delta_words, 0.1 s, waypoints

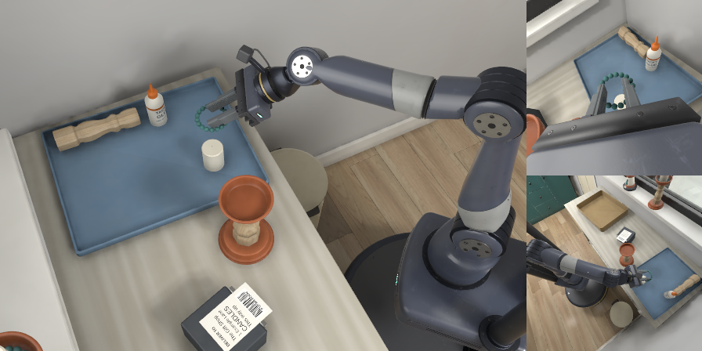R -83 896 691, -82 57 -7, -9 0 100, 30. Base. Camera 1080, 2 85 52, 100 -2 0

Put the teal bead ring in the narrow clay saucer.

R right 20 up 40 near 60 ccw 6 open 7 B500500500
